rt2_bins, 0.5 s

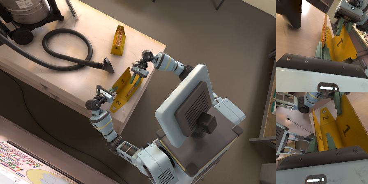R 535 43 93, -38 67 -63, 92 34 -19, 29. L 580 160 68, 24 -91 -33, -89 -34 30, 2. Base. Camera 221 389 1129, 22 -30 -93, -55 -82 14

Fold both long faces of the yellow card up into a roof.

0 137 134 134 145 65 126 119 127 128 128 129 124 127 255 128 128 128
